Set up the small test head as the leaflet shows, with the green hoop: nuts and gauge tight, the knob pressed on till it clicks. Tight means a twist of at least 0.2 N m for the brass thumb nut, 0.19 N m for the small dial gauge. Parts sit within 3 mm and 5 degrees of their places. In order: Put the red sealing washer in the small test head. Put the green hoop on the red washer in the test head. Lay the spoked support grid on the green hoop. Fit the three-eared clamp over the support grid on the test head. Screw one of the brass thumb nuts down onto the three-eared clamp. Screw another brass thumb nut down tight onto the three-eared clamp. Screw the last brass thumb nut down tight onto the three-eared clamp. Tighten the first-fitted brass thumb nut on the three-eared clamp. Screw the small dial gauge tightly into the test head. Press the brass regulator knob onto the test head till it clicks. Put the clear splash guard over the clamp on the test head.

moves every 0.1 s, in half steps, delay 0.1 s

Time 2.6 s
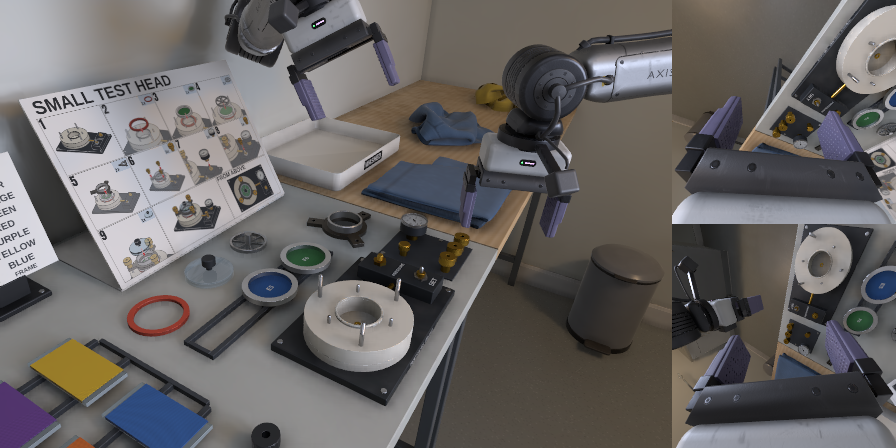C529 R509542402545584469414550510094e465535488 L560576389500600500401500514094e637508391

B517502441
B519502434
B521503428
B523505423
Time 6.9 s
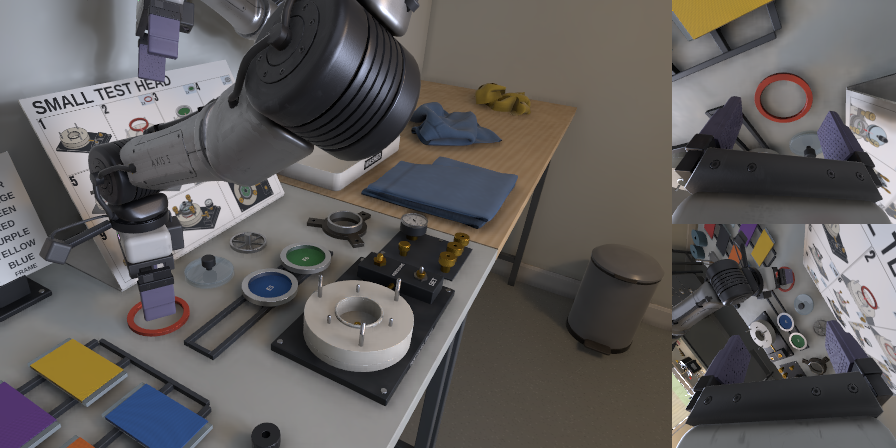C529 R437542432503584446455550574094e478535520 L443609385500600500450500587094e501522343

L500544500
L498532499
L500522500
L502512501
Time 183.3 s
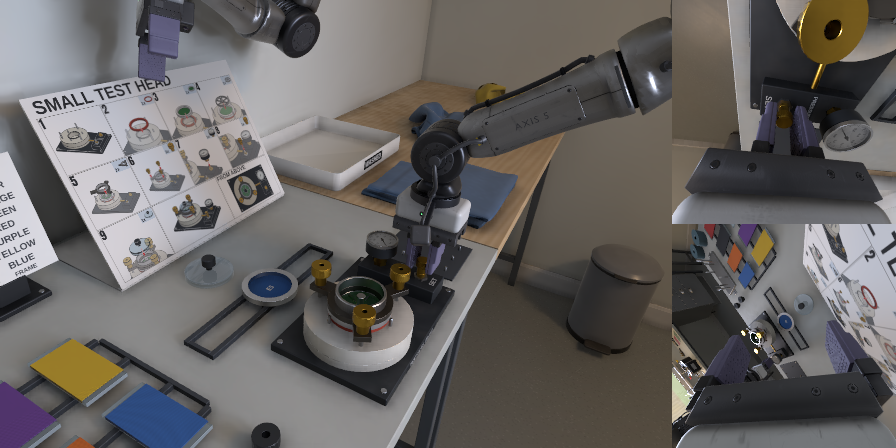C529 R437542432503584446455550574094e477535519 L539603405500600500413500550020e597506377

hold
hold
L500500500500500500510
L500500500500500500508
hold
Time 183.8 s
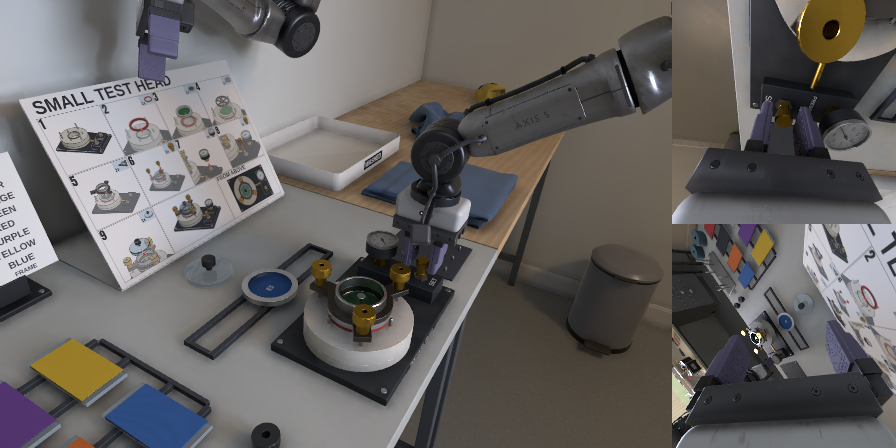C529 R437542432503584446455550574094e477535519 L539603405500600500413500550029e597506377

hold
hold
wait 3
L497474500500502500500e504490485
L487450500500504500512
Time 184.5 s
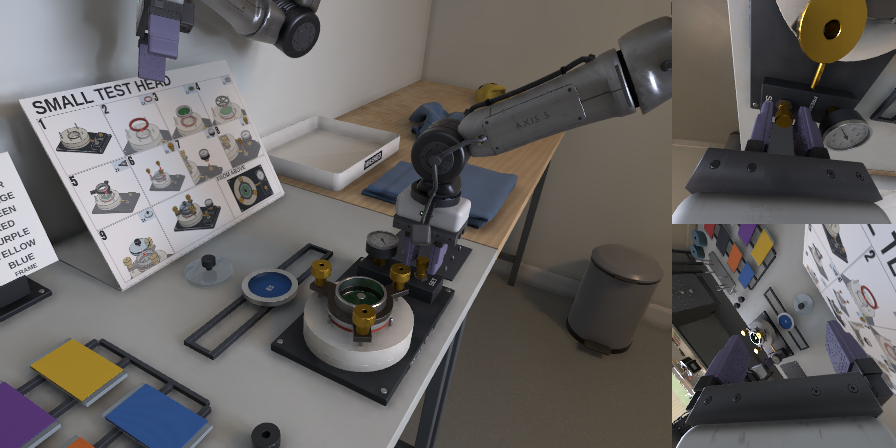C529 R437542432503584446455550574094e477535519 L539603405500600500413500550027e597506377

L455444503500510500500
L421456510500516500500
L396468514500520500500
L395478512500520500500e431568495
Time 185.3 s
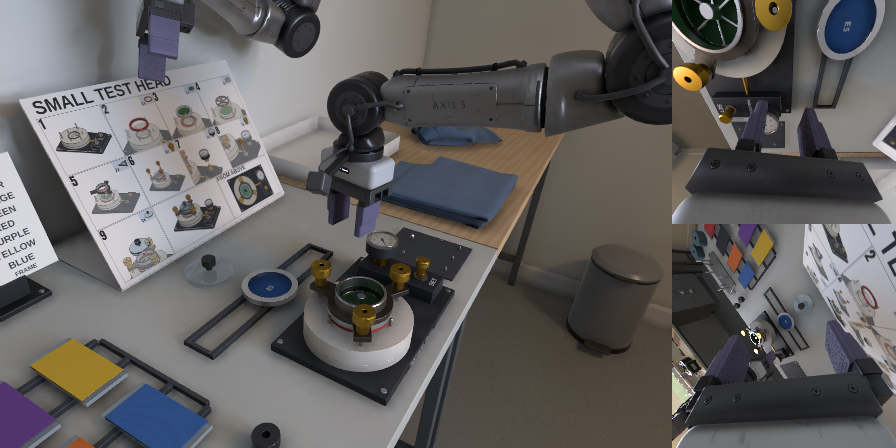C529 R437542432503584446455550574094e477535519 L508590408500600500426500567039e579522374

L390502511500520500500
L390506511500520500500
L392512513500520500500
L395516512500518500500
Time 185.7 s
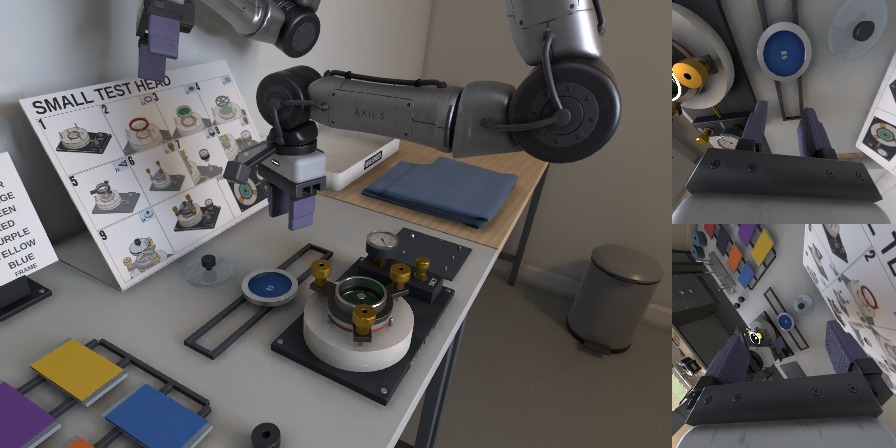C529 R437542432503584446455550574094e478535520 L485590411500600500436500577039e558534376

L399526510500518500500
L409536510502518501500
L441544508502512501500
L475544503500506500500
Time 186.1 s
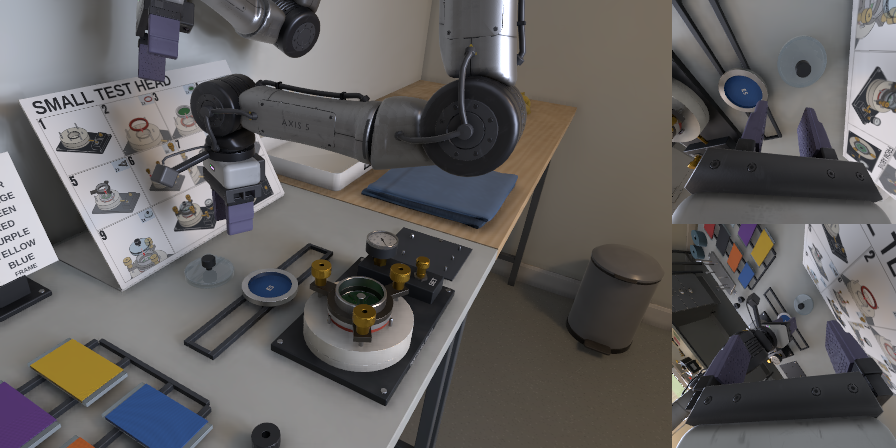C529 R437542432503584446455550574094e478535520 L464595413500600500447500585039e538540379

L497528500
L500510500
hold
hold
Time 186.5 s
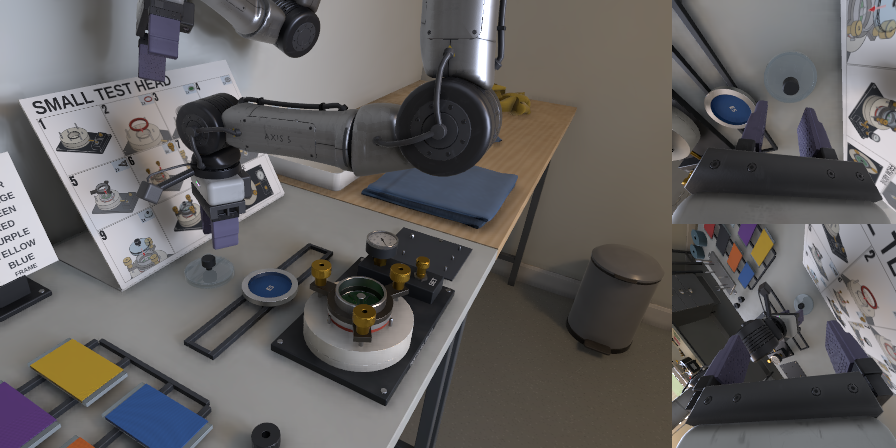C529 R437542432503584446455550574094e477535519 L460601413500600500450500586039e534541380

L490500497
L476500495e478500493
L470500492
L475500493
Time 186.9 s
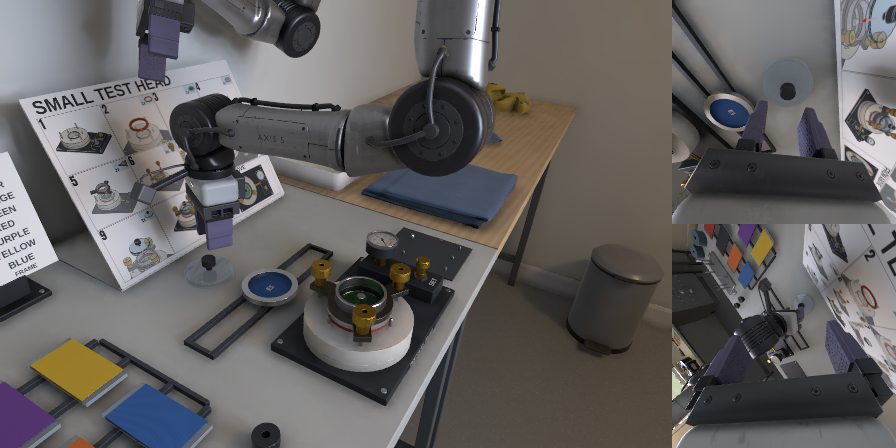C529 R437542432503584446455550574094e478535520 L457602413500600500450500586039e532541380

L488500499
hold
hold
hold
L500518500
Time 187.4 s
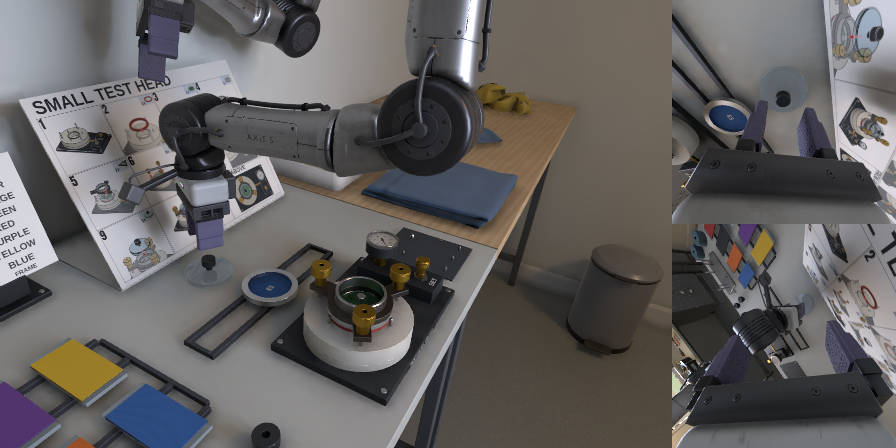C529 R437542432503584446455550574094e478535520 L455602412500600500450500586039e529541380

L500538500
L500546500
L500542500
L500532500
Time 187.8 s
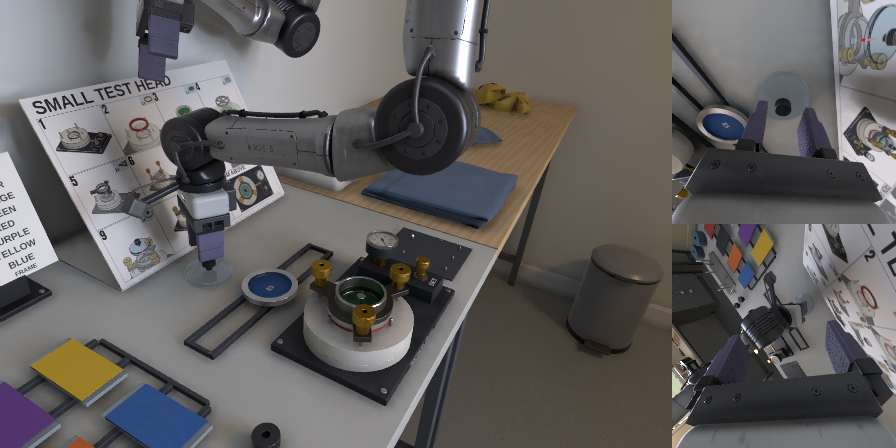C529 R437542432503584446455550574094e478535520 L455608412500600500450500586039e528541381

L499522502
L499510502
hold
hold
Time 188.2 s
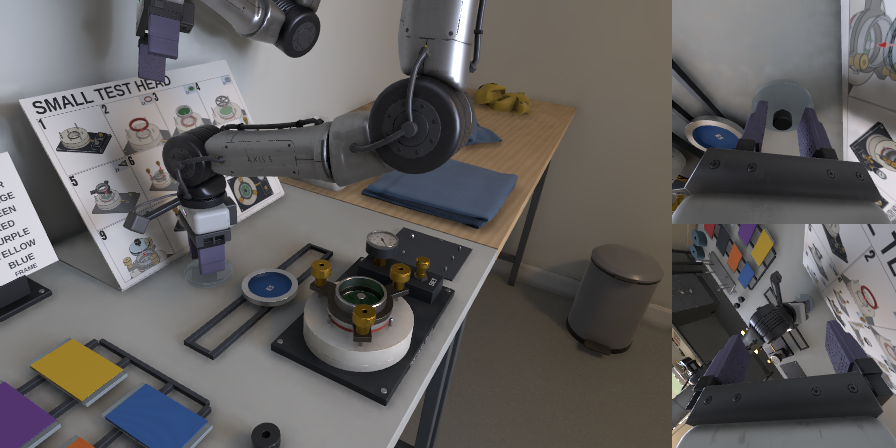C529 R437542432503584446455550574094e478535520 L455613412500600500450500586039e526541382

L501500498500500500460
hold
hold
hold
hold
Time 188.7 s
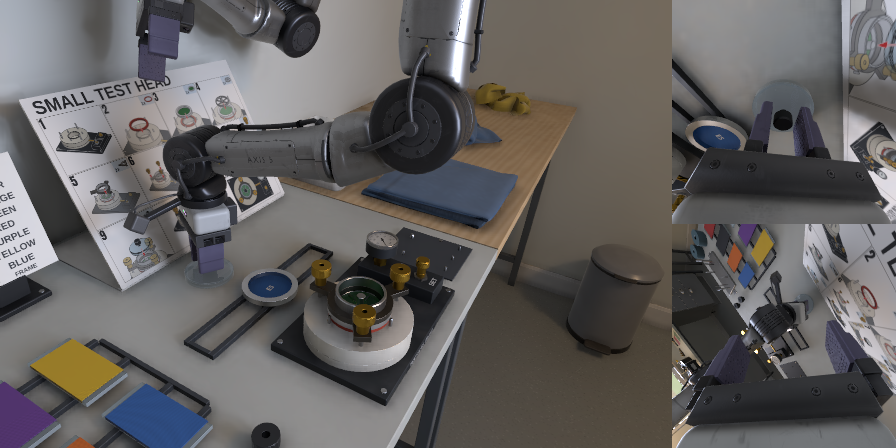C529 R437542432503584446455550574094e478535520 L455613412500600500450500586029e527541382

hold
hold
hold
L501472498
L506442495
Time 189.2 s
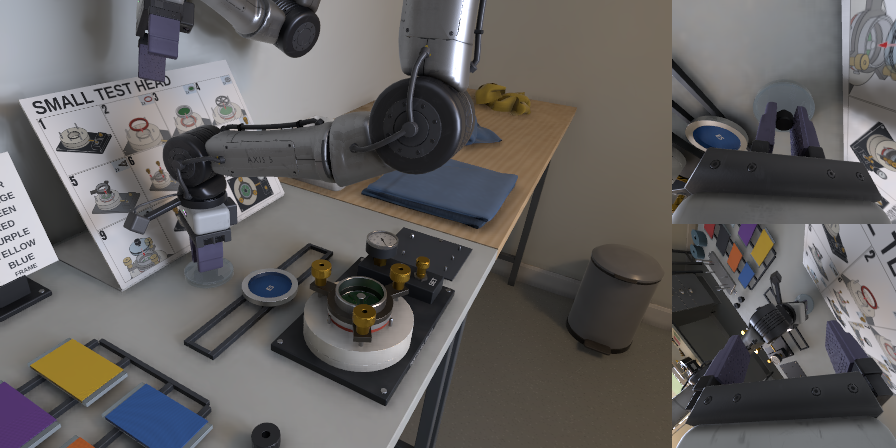C529 R437542432503584446455550574094e478535520 L455612412500600500450500586020e527541382

L528422484
L553418470
L573426458
L583440451
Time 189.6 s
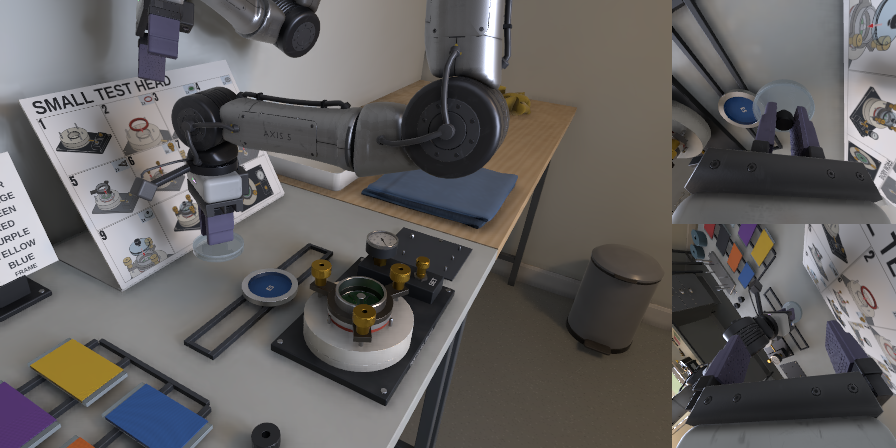C529 R437542432504584446455550574094e478535520 L462596408499600500450500586020e535540377

L591452447e587462436
L595460445
L598468442
L600476443
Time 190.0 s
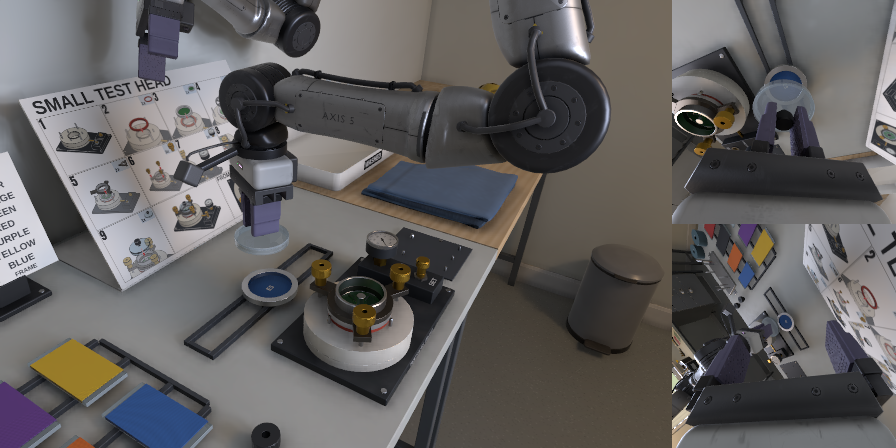C529 R437542432504584446455550574094e478535520 L481586397499600500450500586020e552532364

L600482443
L600486443
L598494442
L593502445
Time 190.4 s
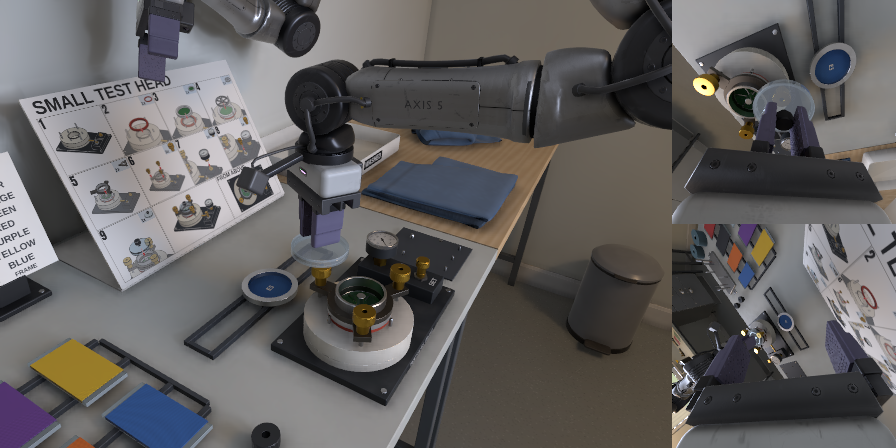C529 R437542432504584446455550574094e478535520 L502583385500600500450500586020e571518352

L564520463
L532532482
L509526495
hold
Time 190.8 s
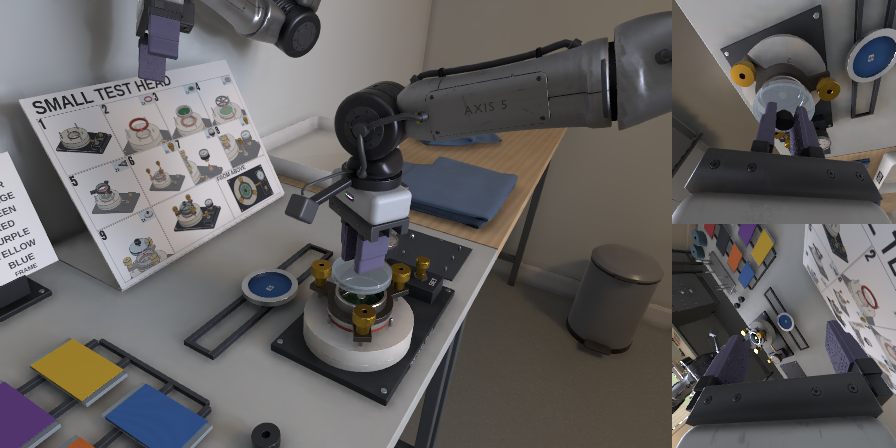C529 R437542432503584446455550574094e478535520 L513587378500600500450500586020e581506347

hold
hold
hold
hold
L502512501
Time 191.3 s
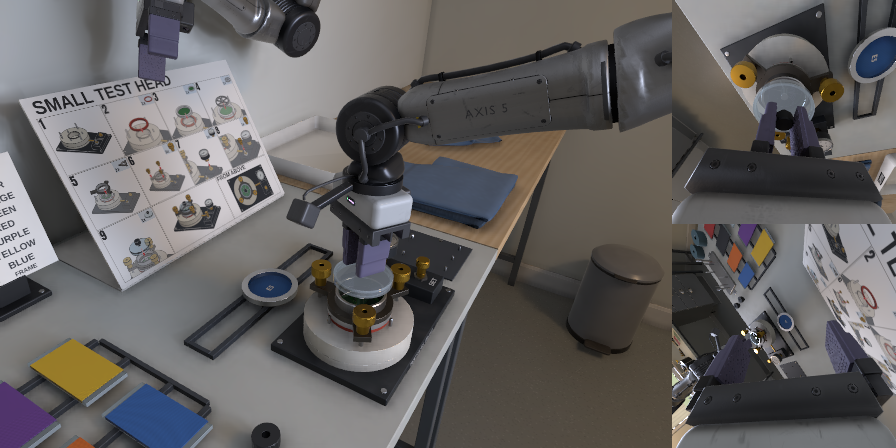C529 R437542432503584446455550574094e478535520 L514588378500600500450500586020e581506347

L500522503
L500522503
L498516499
L500512497
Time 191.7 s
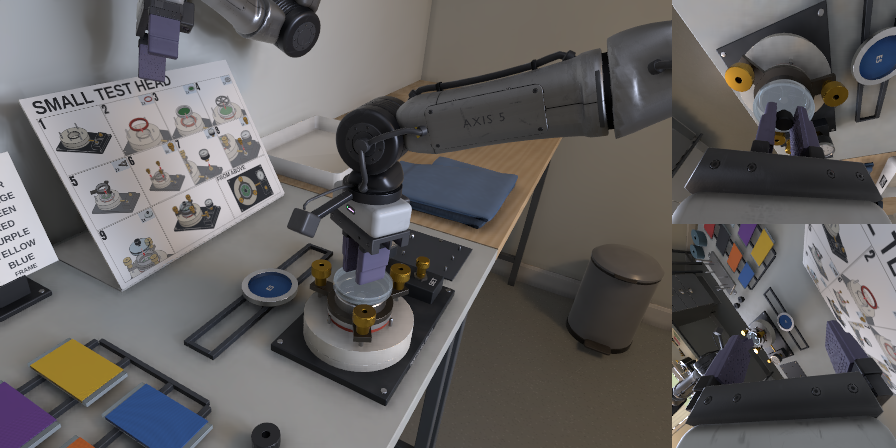C529 R437542432503584446455550574094e478535520 L514591378500600500450500586020e580508348

L500510500
L502508501
L500508500
hold
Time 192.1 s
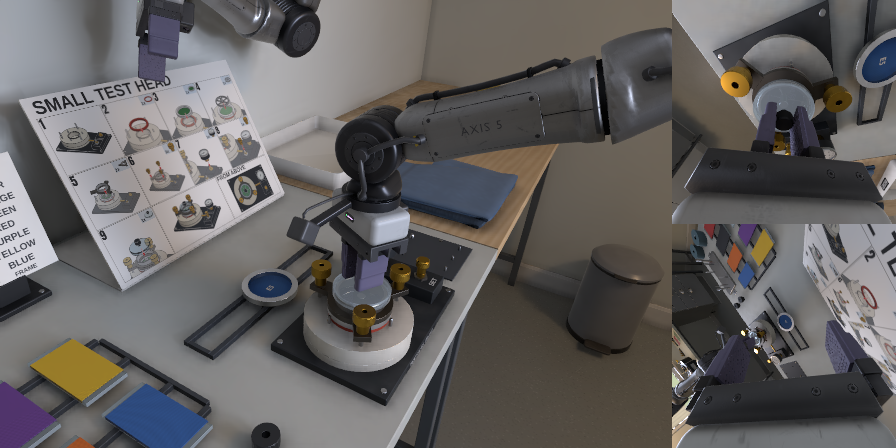C529 R437542432503584446455550574094e478535520 L514593378500600500450500586020e580509349

hold
hold
L500500500500502500514
hold
L500500500500500500500
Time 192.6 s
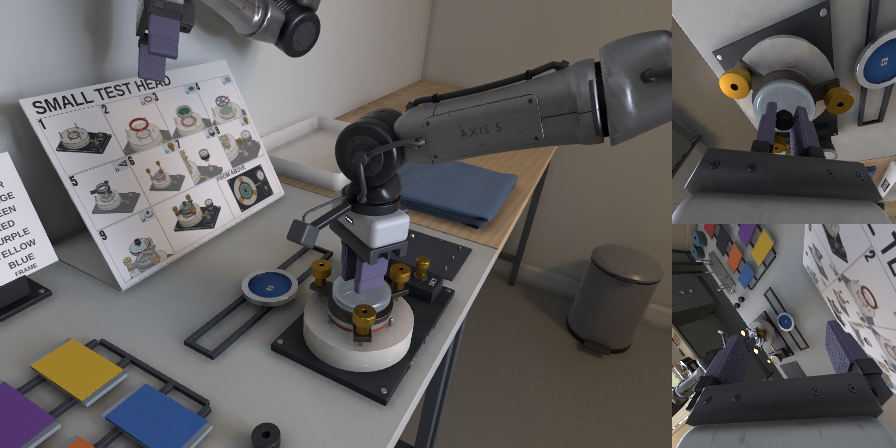C529 R437542432503584446455550574094e478535520 L514594378500600500450500586020e580509349

hold
hold
hold
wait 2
L500480500500500500526
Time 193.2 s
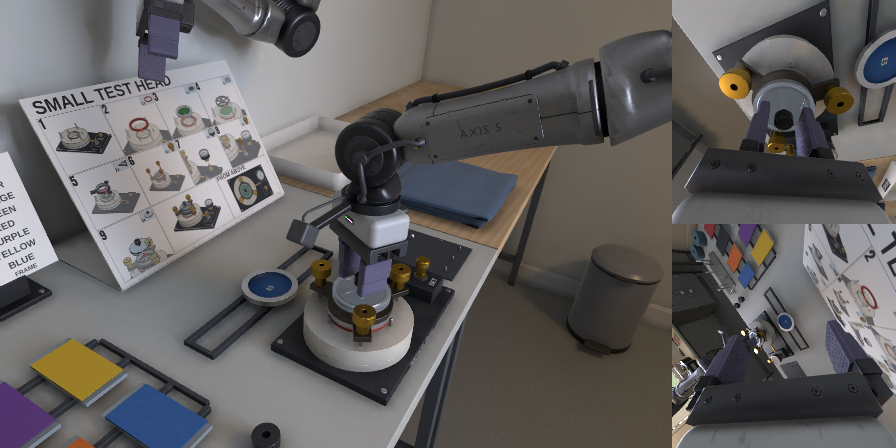C529 R437542432503584446455550574094e478535520 L514594378500600500450500587034e580509349

L503456500
L511432499e515464471
L521422499
L537422498
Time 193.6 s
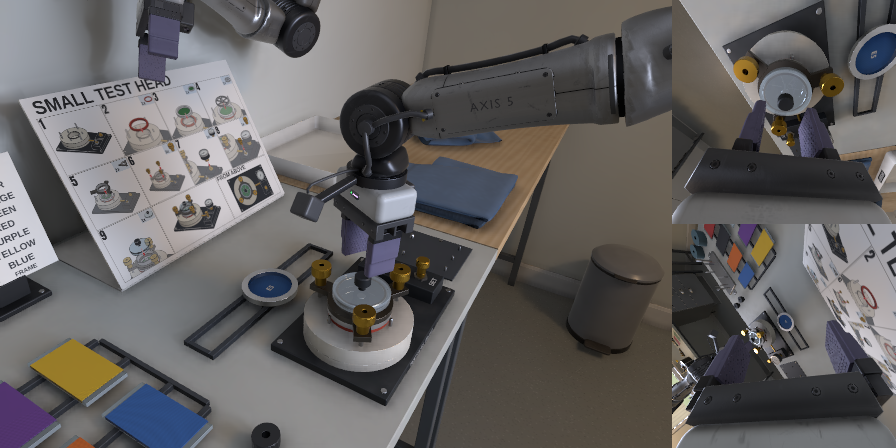C529 R437542432503584446455550574094e478535520 L515584378500600500450500587048e581505346

L545430497
L542446497
L531464499
L516482499
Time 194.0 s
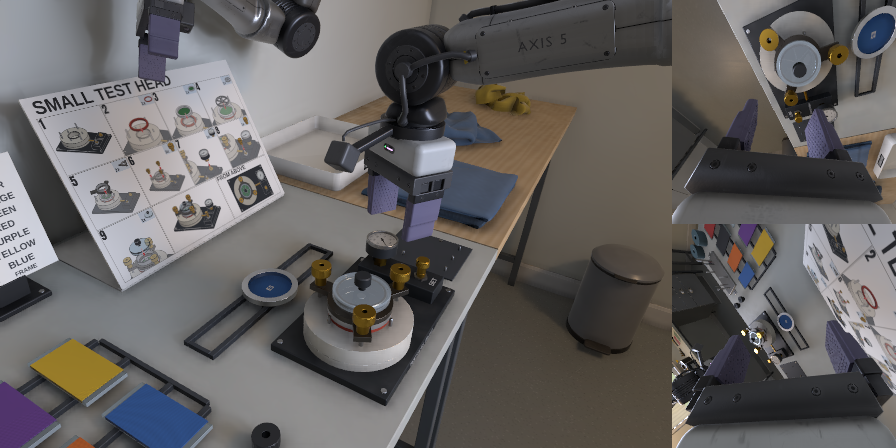C529 R437542432504584446455550574094e477535520 L524570378500600500450500587060e588492341

L506494499
hold
hold
hold
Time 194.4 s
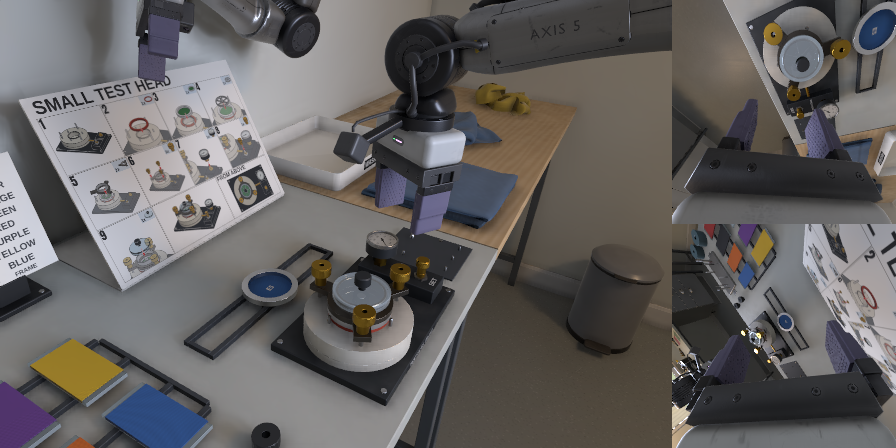C529 R437542432503584446455550574094e477535519 L525569378500600500450500587060e590489341

hold
hold
hold
hold
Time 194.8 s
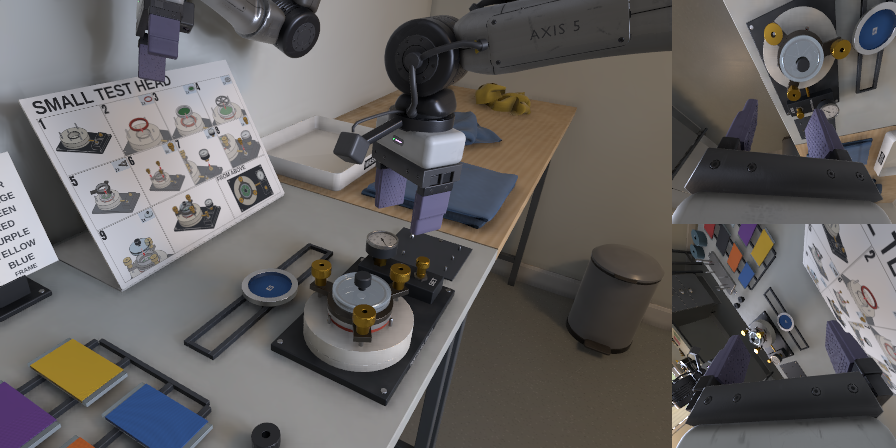C529 R437542432503584446455550574094e477535519 L525569378500600500450500587060e590489341

hold
hold
hold
hold
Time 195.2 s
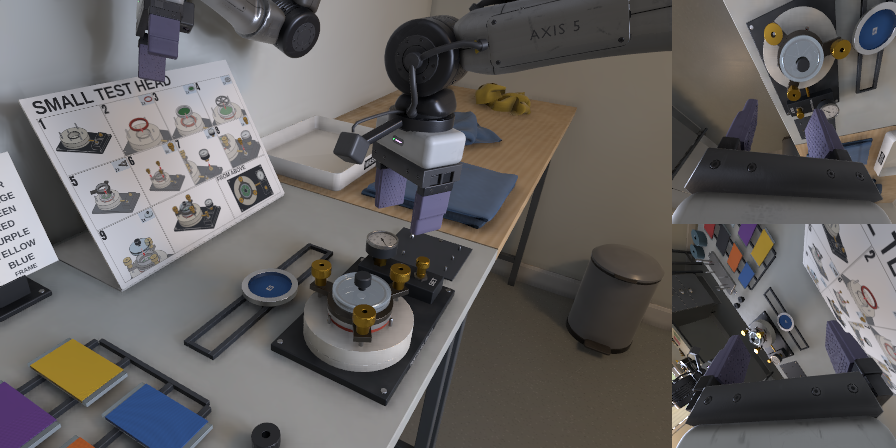C529 R437542432503584446455550574094e477535519 L525569378500600500450500587060e590489341

done
